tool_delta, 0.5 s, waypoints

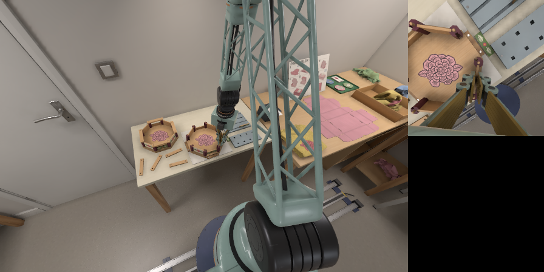R 105 744 561, 0 100 0, 91 0 -41, 5. Camera 807, 0 78 63, 100 0 0

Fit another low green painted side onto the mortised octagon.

R501500492500500500515
